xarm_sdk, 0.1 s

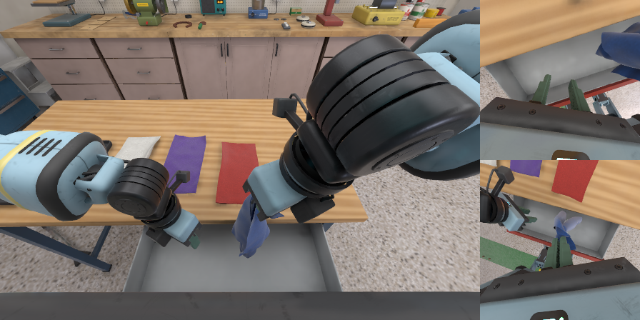R 312 -43 1081, 15 24 -96, 48 -87 -14, 3. L 320 124 902, -5 -15 -99, -47 -87 16, 36. Base. Head 0 49. Camera 170 0 1355, 66 0 -75, 0 -100 0
right.set_servo_cartesian([312.2, -42.9, 1081.1, -171.7, -14.3, 26.9])
right.set_gripper_position(20)
left.set_servo_cartesian([320.1, 123.9, 901.9, 170.9, -1.5, -28.2])
left.set_gripper_position(275)
base.move(0.0, 0.0, 0.0)
head.move(-0.1, 48.7)

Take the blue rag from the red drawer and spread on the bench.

right.set_servo_cartesian([312.3, -43.0, 1081.1, -171.7, -14.3, 26.9])
right.set_gripper_position(43)
left.set_servo_cartesian([322.3, 119.9, 902.7, 166.6, -4.0, -33.5])
base.move(0.1, 0.0, 0.0)
